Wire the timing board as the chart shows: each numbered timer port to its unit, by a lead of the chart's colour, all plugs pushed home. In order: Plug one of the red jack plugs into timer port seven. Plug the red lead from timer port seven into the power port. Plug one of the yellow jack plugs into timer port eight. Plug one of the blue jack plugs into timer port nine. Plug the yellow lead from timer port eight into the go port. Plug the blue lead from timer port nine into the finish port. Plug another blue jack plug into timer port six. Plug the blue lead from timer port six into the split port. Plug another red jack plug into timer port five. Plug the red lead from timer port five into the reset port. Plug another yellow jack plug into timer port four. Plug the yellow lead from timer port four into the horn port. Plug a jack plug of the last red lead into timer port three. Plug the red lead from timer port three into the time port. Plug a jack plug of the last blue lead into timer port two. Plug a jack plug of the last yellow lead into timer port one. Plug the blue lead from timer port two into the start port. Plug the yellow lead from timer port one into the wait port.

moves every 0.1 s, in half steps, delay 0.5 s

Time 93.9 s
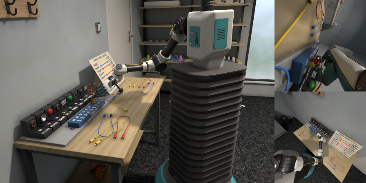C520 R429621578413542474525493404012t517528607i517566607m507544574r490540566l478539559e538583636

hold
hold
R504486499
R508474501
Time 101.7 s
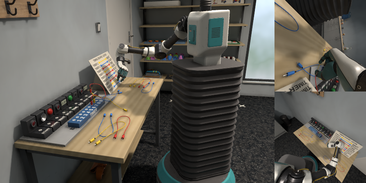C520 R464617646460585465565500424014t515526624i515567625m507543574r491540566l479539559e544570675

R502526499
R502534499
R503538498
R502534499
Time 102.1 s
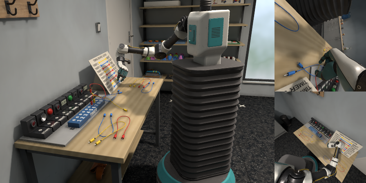C520 R464617646460585465565500424014t515526624i515567625m507543574r491540566l479539559e544570675

R502524499
R502512499
R503504498
hold
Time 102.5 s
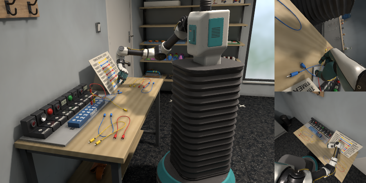C520 R464624646460585465565500424014t515526624i515567625m507543574r491540566l479539559e543573672

hold
R503496500
hold
hold
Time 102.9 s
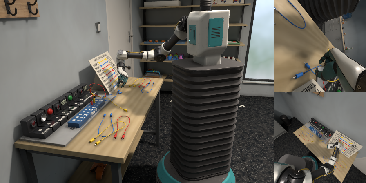C520 R464629646460585465565500424014t515526624i515567625m507543574r491540566l479539559e542574670

R502506499
R503518500
R501530502
R500536503
R501536502
R503530500
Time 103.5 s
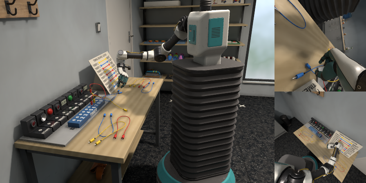C520 R464629646460585465565500424014t515526624i515567625m507543574r491540566l479539559e542574670

R502520499
R502510499
R502504499
hold
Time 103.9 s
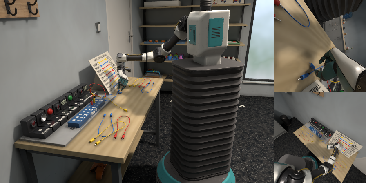C520 R464636647460585465565500424014t515526624i515567625m507543574r491540566l479539559e540576666

hold
Rt500505500i500496500
hold
Rt501505500i501496500
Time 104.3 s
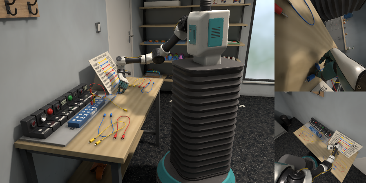C520 R464641647460585465565500424014t515526624i515567625m507543574r491540566l479539559e538577663

Rt501505500i501495500
Ri501495500
Rt500504500i500494500
Rt500504500i500494500
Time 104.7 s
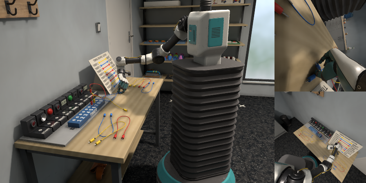C520 R464641647460585465565500424011t514528624i515566625m507543574r491540566l479539559e538577663

Rt500504500i501493500
Rt500499500
Rt500504498i501493497
Rt501509497i502489496m500500497r499500498l500500498
